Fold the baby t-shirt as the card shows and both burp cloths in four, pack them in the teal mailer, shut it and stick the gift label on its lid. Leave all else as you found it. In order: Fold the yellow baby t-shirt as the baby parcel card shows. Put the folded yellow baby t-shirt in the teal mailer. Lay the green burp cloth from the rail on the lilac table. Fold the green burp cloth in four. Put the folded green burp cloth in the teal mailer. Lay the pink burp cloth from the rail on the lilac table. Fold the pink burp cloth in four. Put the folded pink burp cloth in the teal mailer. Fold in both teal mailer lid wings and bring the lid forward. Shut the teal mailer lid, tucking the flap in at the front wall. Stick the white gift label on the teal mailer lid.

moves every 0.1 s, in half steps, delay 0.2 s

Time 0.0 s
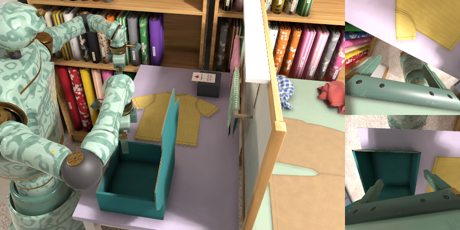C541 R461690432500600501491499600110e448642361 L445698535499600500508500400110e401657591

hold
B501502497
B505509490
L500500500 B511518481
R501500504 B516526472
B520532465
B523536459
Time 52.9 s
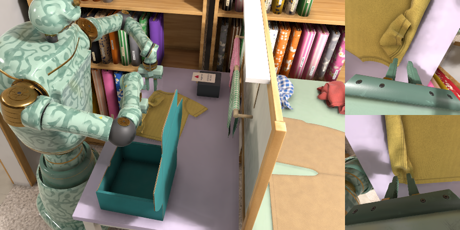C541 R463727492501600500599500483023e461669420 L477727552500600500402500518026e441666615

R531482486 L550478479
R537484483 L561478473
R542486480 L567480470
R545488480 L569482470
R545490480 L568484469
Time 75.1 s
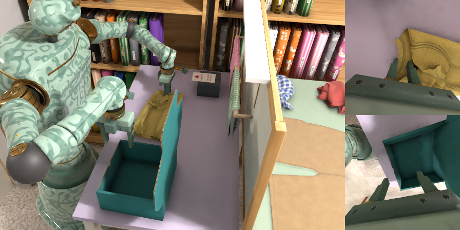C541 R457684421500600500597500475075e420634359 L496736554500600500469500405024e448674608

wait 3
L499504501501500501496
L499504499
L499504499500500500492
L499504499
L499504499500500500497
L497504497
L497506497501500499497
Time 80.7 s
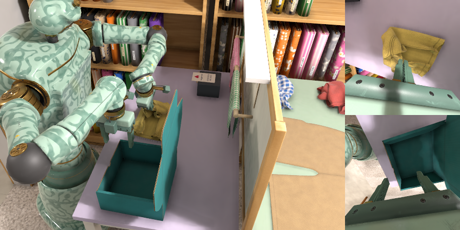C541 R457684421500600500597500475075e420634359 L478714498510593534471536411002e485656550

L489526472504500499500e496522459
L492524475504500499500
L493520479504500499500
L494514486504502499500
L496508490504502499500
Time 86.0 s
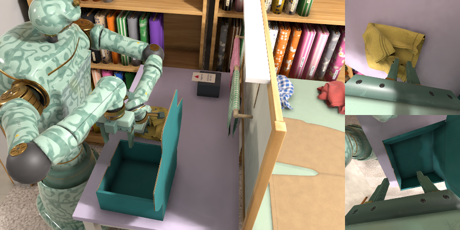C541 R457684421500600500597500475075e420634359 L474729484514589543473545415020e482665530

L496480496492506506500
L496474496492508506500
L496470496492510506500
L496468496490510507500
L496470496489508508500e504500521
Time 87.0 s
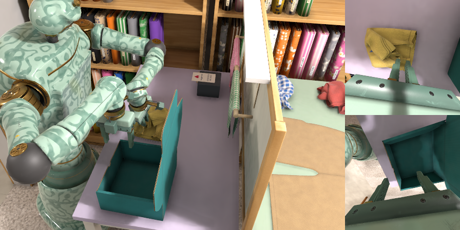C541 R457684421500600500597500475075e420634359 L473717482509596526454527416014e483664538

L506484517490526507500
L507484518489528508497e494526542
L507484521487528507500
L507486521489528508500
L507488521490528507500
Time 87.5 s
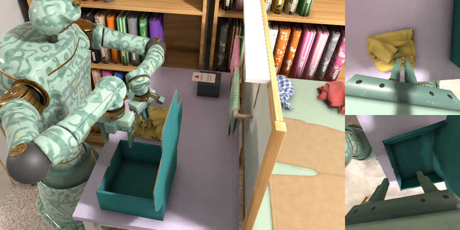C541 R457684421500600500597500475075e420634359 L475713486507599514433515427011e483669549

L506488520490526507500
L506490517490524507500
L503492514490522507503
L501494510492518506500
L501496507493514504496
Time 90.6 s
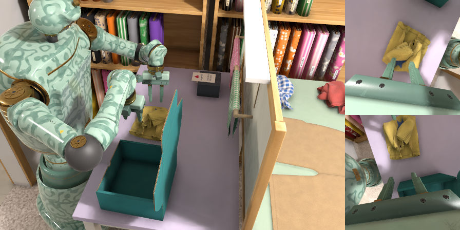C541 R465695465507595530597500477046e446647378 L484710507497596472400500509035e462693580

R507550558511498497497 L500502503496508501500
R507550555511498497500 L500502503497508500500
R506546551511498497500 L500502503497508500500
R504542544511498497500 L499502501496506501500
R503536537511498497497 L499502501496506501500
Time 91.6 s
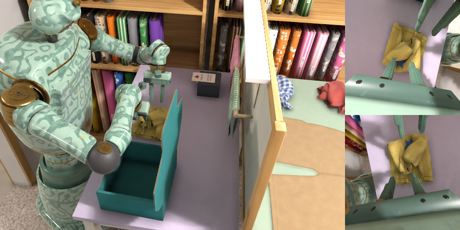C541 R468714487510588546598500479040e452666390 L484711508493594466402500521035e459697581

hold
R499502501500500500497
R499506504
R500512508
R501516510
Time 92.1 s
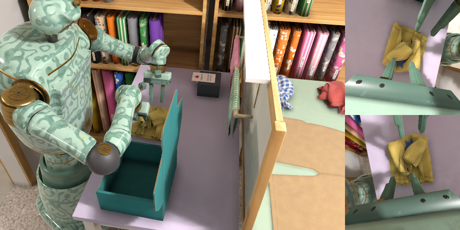C541 R468714487510588546598500479037e452666390 L484711508493594466402500521035e459696581

R503520511
R501522513500498497497
R501522513
R500522511
R501522510
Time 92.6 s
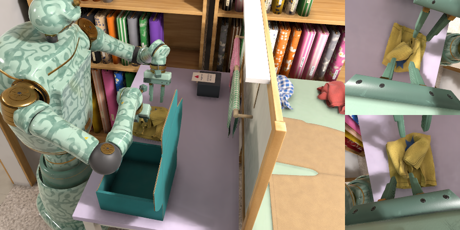C541 R469720490510588546598500480034e453670393 L484711508493594466402500521035e459696581

R501524510
R501524513
R500524511
R500518508
R500512506
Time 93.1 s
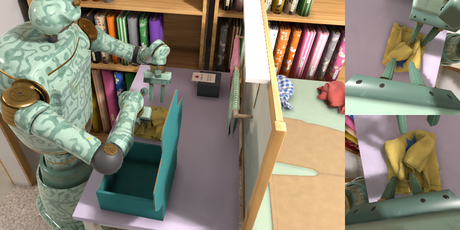C541 R469726493510588546598499480034e453674396 L484711508493594466402500521035e459696581

R500506503
hold
hold
R500498500
R500498500500500500491
hold
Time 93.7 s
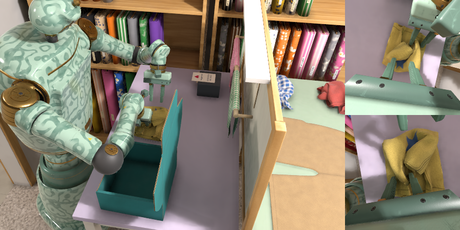C541 R469728494510588546598499480034e453675397 L484711508493594466402500521035e459696581

hold
hold
R500500500500500500490
R499500501500500500490
hold
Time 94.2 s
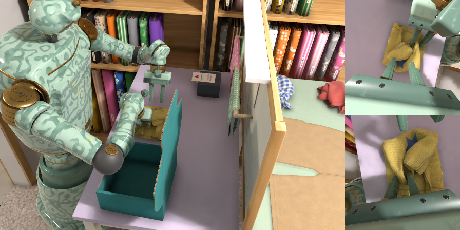C541 R469728494510588546598500480015e453675397 L484711508493594466402500521035e459696581

hold
R499498499500500500493
hold
hold
hold
R500500500500500500495
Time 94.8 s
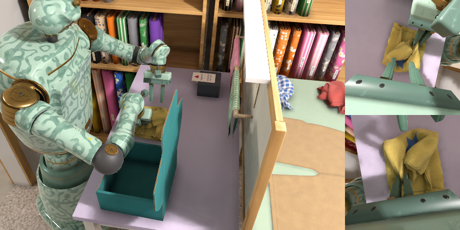C541 R469728494510588546598500480007e453675397 L484711508493594466402500521035e459696581

hold
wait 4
R497496500
R496492499
R494488497
R492486497
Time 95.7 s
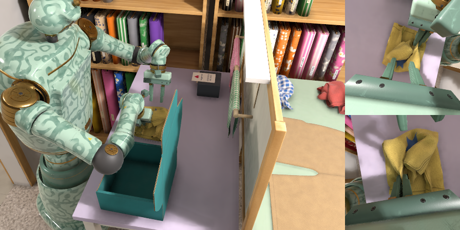C541 R469728494510588546598500480004e453674397 L484711508493594466402500521035e459696581

R489484497
R487484496
R489488494
R489492494
R487496493
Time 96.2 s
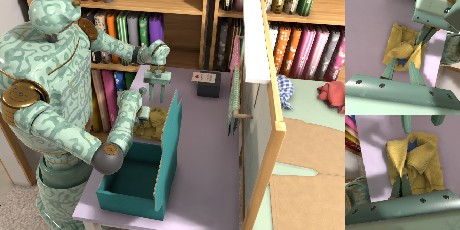C541 R467724493510588546598500480004e453673395 L484711508493594466402500521035e459696581

R484498493
R483502491
R482502490
R482504490
R482504490
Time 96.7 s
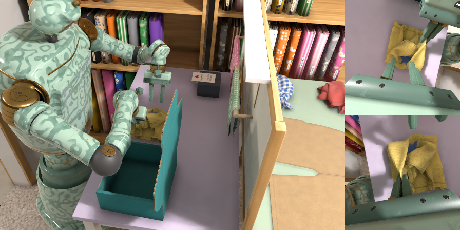C541 R463724491510588546598500480004e452673393 L484711508493594466402500521035e459696581

R482504490
R484502490
R489502494499500501500
R493502496
hold
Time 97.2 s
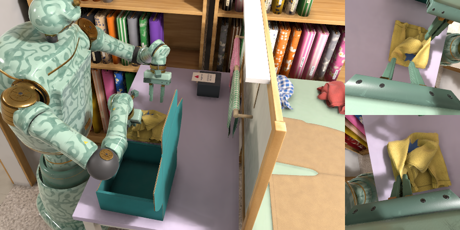C541 R459725488510588546598500480004e450674390 L484711508493594466402500521035e459696581

hold
hold
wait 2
L494502494500510500500
L492504489500518500500
L487506484500524500500
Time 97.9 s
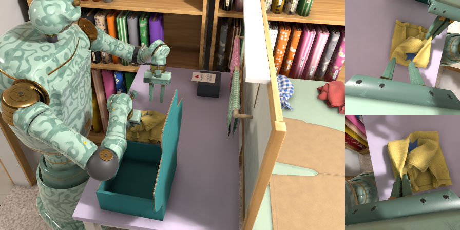C541 R459725488509589546598500480004e450674390 L484711508493594467402500521035e459697581

L483508483499526501500
L482510482497528500500
L483510480497528500500
L482510479500528500500
L482510479500528500500e511498483
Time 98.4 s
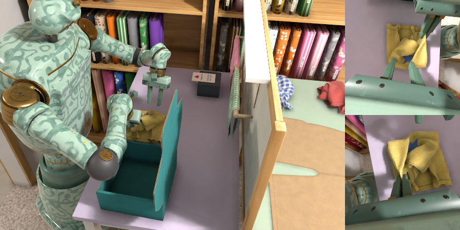C541 R459725488509589545598500480004e450674390 L480713504485593468410500543035e460698576

L482510479499528501500e511496486
L483510480499528501503e510498484
L483510480497528500500
L484508482497526500500
L487506484500524500500e510496487
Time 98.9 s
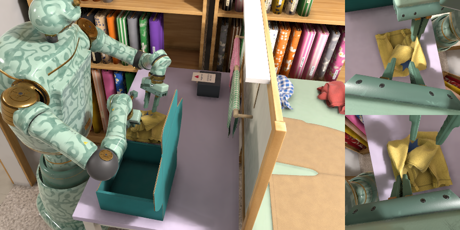C541 R459725488509589545598500480004e450674390 L476716498476593472423500564038e463698572

L489506489500522500500e513488493
Le508492497
L499500499500504500500
hold
hold
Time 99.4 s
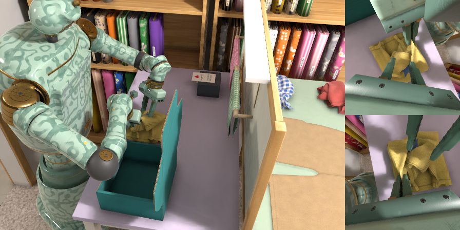C541 R459725488509589546598500480004e450674390 L473718495472593476435500576038e465697570

hold
hold
L496504499
L494510497
L494514497
L494514497499500501497
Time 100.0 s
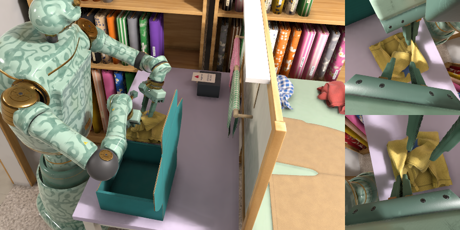C541 R459725488509589546598500480004e450674390 L473719495472593476436500576038e464698569

L492516497
L492518497
L493518496
L493516496
L493514496500500500497
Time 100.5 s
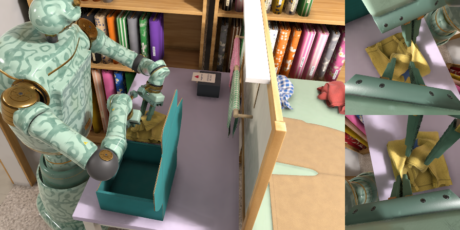C541 R459725488509589546598500480004e450674390 L471723494471593476436500577035e461701569

L494512497
L496506499
hold
hold
hold
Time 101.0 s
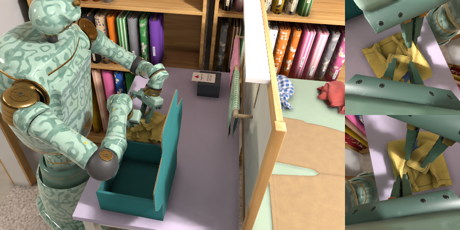C541 R459725488509589546598500480004e450674390 L470726494471593476436500577032e460703568

L500500500500500500492
hold
hold
hold
L500498500500500500492
hold
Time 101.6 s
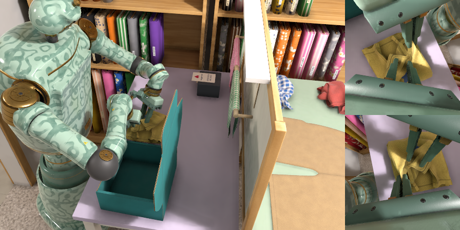C541 R459725488509589546598500480004e450674390 L470726494471593476436500577024e460703568

hold
hold
L497500500500500500492
hold
L499498501500500500503
L500498500
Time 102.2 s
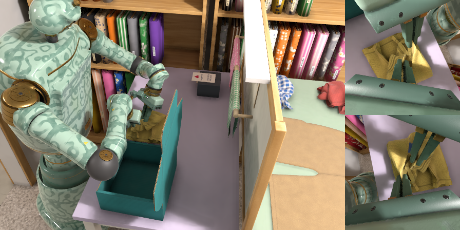C541 R459725488509589546598500480004e450674390 L470726493471593476436500577007e460703568

L500498500499500499495
L499500499499500499495
hold
hold
hold
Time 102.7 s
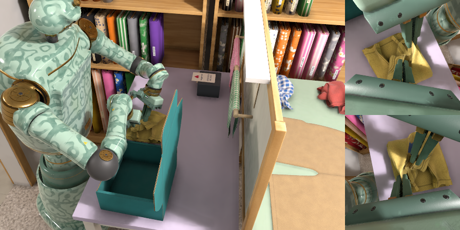C541 R459725488509589546598500480004e450674390 L470726493471593475436501577004e459703568

L499498501500500500490
hold
hold
L500500500
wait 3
L501496499
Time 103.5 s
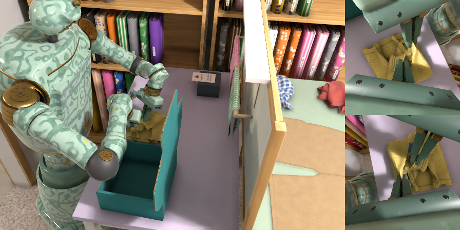C541 R459725488509589546598500480004e450674390 L470726494471592475436501577004e459703568

L503492497
L504486496503500500500
L508482494
L510482493
L511482492
L511486492
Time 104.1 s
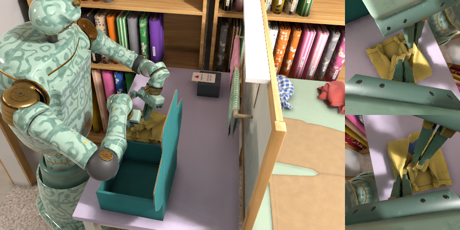C541 R459725488509589546598500480004e450674390 L472723492471593476436500577004e463700567

L513490490
L513494490500494500500e501502487
L516496490500488500500
L514500489499486499500
L517500486499484499500
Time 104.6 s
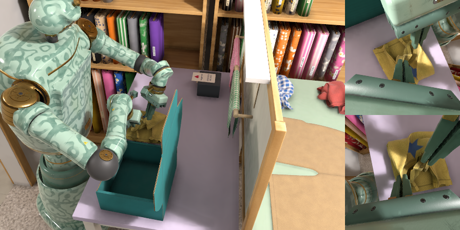C541 R459725488509589546598500480004e450674390 L476720490472593475433499574004e465699564

L517500486500480500500
L518498484500478500500
L518498484500480500500
L517498486500480500500
L518502487504480504500
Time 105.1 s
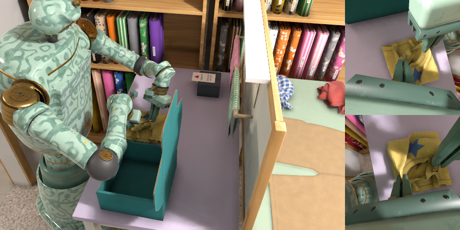C541 R459725488509589546598500480004e450674390 L480721486476593471421499562004e465699562

L517504486508480511500
L516508484510480516500
L516512484511480517500
L516512487510480516500
L514512489510482516500e509494477
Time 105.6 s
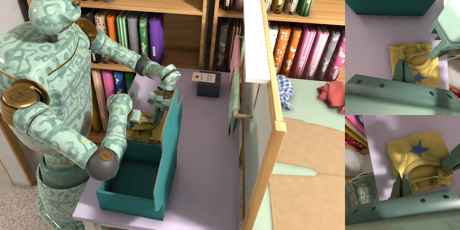C541 R459725488510589545598500480004e450674390 L485723482472592473412487546004e468696557

L511510492508484514500
L507506493507486510500
L503500497504492504500
R496500501501500501500
hold
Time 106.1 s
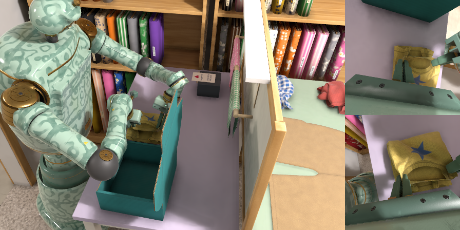C541 R459725488510589545598500479004e450674390 L487725480465591476409474533004e470695553

L501500501
hold
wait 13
R496500499 L500500500500498497500
R496502496 L500502497499498496500
R494504494 L499504496499496493500
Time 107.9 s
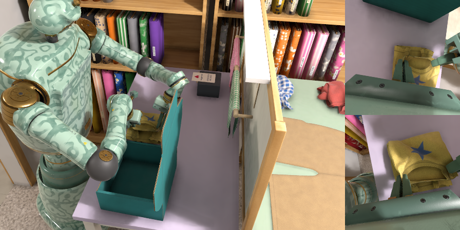C541 R459725488510588546598500479004e450674390 L487725480465591476409474533004e470695553

R493506493497500500500 L496504493499496493500
R493508490 L497506492499496493500
R493508490499498501500 L496508490499496493500
R493508490499498501500 L496510490500494492500
R492508489 L494510489499494490500
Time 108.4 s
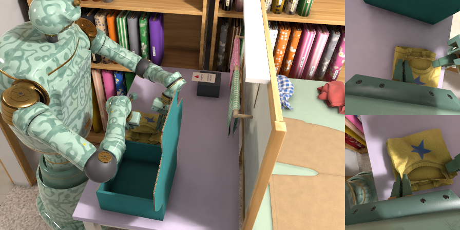C541 R458727485510589545598500479004e449674388 L486727478471592474407479530004e468697553

R493508487499500501500 L496510490499496490500
R493508490499500501500 L497508492499496493500
R494508494 L499506493499496493500
R493506496499498501510 L499504496500498494510
R494504497499498501505 L499502499500498497505
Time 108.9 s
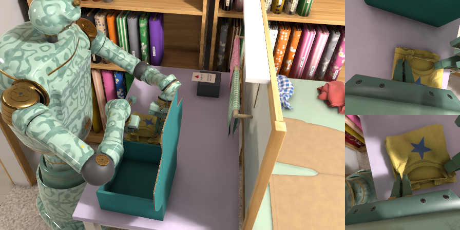C541 R457729483510589544598500479004e447675387 L485729476477593472405485526004e466700552

R496502499 L499502499
R494500500 L499502499499500499508
R493500501500500500515 L501500499500500497515
R494500500 L501500499
R494500500500500500515 L501500499500500500508
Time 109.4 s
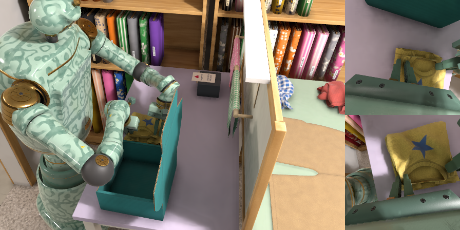C541 R456730482509590543598500480015e447675386 L485730475479594472404486525022e465701552

L501500499
L503498500
R499494499 L503494500
R499488499 L503488503
R499478496 L503480506e507492501
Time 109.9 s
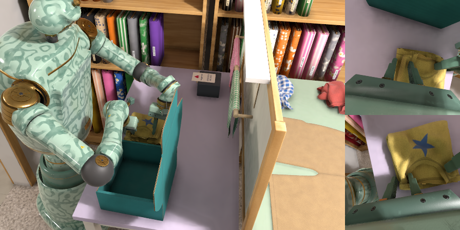C541 R455730482509590543598500480030e447675386 L486730475479594472404486525030e466701551

R500470494500500500504 L504474507e510488501
R500464494 L504466507
R500464494 L504464507
R500466497e507472496 L504464510
R500472497500500500507 L504466513
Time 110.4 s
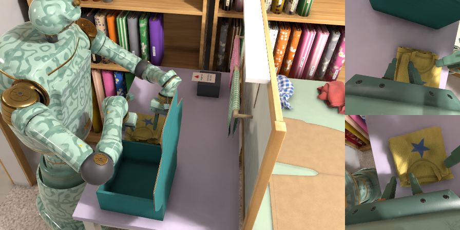C541 R455722481509590543598500480034e448670385 L487723477479594472404487525030e469697553

R503476500497500500500 L507468518501500499500
R506480500496500501507 L508470523503498497500
R510482504493500501500 L513470535504496496500
R513486504493500501506 L515470547504494496500
R517486506490500501500 L520468557503494494500e504476544
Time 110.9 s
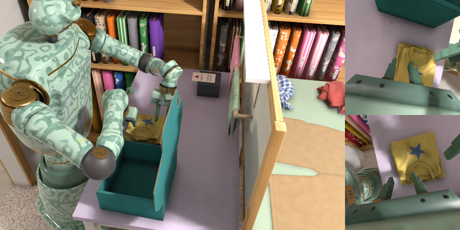C541 R456716481508591541598500480048e450665386 L490715482482595473404488524030e473690558

R518486507490500501506 L520468562504494493500e501474547
R520484509490500501500 L521468567506494494500e500470551
R520486509490498501506 L522468571506494494500e498468555
R523486509490498501500 L522468571506494494500e496468555
R523488509490500501507 L521470569507494493500e493470552
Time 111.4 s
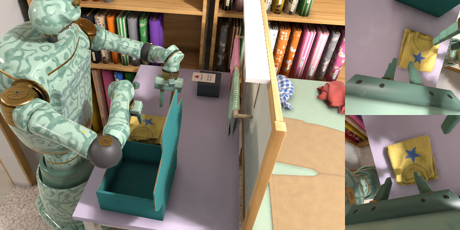C541 R461713483507594533598500480066e455659392 L496707498488596476402492518030e473683571

R520488509490500501500 L521474567507492493500
R517490509490500501506 L517478562506492494500
R516492507490500501500 L514480554506494494500
R514494506493500501506 L513482544504496493500
R510496501493500501500 L511488531503496494500
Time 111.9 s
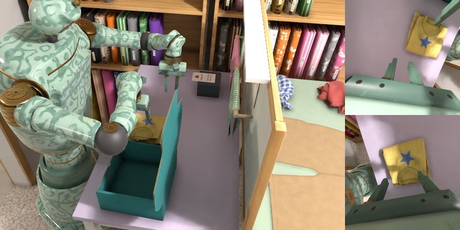C541 R467710485505597524598500481079e458654399 L501700515495598480401497511030e471676583

R504496501 L507492521503496497500
R501498501497500500500 L503496511
hold
hold
hold
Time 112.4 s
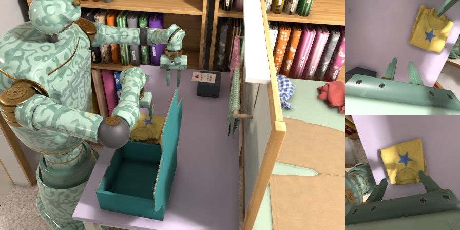C541 R468710485504598521598500481085e459652402 L503699520498598482400500509030e469674587

R499500499499506501500 L499498499501500499504
R499500499499514501503 L497498500501500499509
R501498499499520501500 L496500499
R501498499499522501500 L496502499500502500505
R500500497499526501500 L493502499
R499500496497528503503 L493500499501502501505
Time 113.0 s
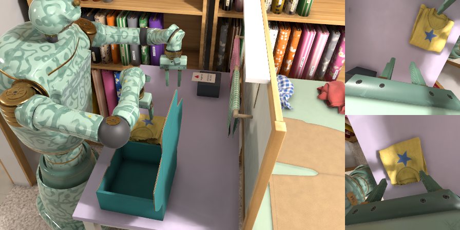C541 R468710485505598519596501471088e460652402 L502699520499599483400500509044e469674587

R500500497497528503500 L490500499503500500500
R501500496497530503500 L490502496501500499504
R500500494499532504500 L489504497501502499500
R500498494499532504503 L489502497500502500505
R500500494497534503500 L487502496501502501500
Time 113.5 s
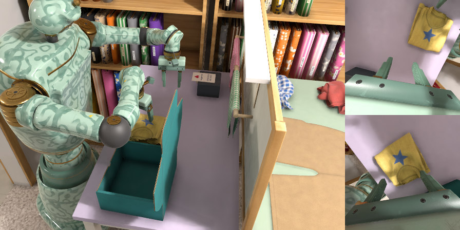C541 R469710484507599516585503447091e460653403 L500700519499599484401500510053e469674587

R501500496497534503500 L486504497503502500505
R500500494497536503500 L484504496e500508497
R500500494497536503503 L484504496501502499504
R499500496497536503500 L486504494
R500500494497536503500 L484504496501502501505
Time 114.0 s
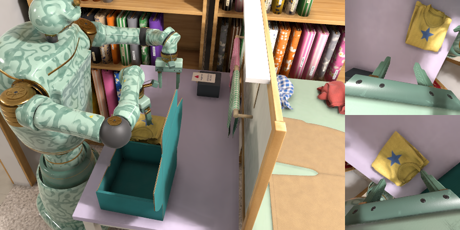C541 R469710483508599511564504423097e460654404 L497701518499599485401500512067e469675587

R500500494497538503500 L483506494
R500500494497538503504 L483506494501502499505
R500500497497538503500 L483506494501502499500
R500500497496538504500 L484504496503502500504
R500500494497538506500 L484506496
